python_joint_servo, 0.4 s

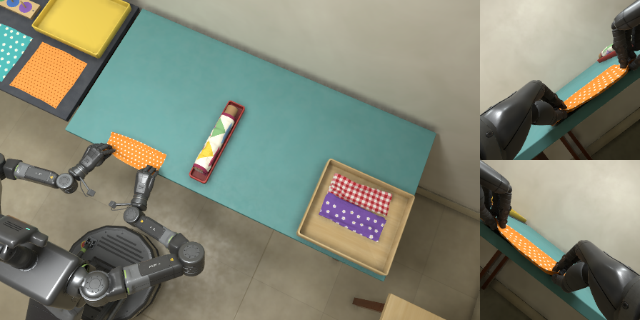R joints 79 48 -105 126 -27 -69 103, 521 -97 21, 69 18 -70, 68 18 71, 0, tips 15 33 124, 22 47 124, 4 47 125, -13 47 122, -28 49 109. L joints 60 45 -83 126 -27 -66 88, 523 84 21, 69 -16 -71, -69 16 -71, 0, tips 15 -41 126, 21 -54 127, 4 -51 126, -12 -47 122, -28 -49 110. Torso joints 186. Base. Camera 302 -620 1626, 25 11 -96, 43 -90 1
right.servo_j([1.382, 0.832, -1.839, 2.207, -0.474, -1.198, 1.799])
right.gripper.move(0.000)
right.move_thumb(0.015, 0.033, 0.124)
right.move_index(0.022, 0.047, 0.124)
right.move_middle(0.004, 0.047, 0.125)
right.move_ring(-0.013, 0.047, 0.122)
right.move_little(-0.028, 0.049, 0.109)
left.servo_j([1.051, 0.786, -1.457, 2.194, -0.464, -1.160, 1.539])
left.gripper.move(0.000)
left.move_thumb(0.015, -0.041, 0.126)
left.move_index(0.021, -0.054, 0.127)
left.move_middle(0.004, -0.051, 0.126)
left.move_ring(-0.012, -0.047, 0.122)
left.move_little(-0.028, -0.049, 0.110)
torso.move(0.186)
base.move(0.000, 0.000, 0.000)

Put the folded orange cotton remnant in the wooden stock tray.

right.servo_j([1.428, 0.841, -1.807, 2.221, -0.385, -1.178, 1.761])
right.move_thumb(0.016, 0.049, 0.119)
right.move_index(0.020, 0.039, 0.121)
right.move_middle(0.005, 0.043, 0.123)
right.move_little(-0.028, 0.050, 0.109)
left.servo_j([1.097, 0.792, -1.427, 2.211, -0.367, -1.154, 1.498])
left.gripper.move(0.001)
left.move_thumb(0.016, -0.057, 0.120)
left.move_index(0.020, -0.044, 0.123)
left.move_middle(0.004, -0.047, 0.124)
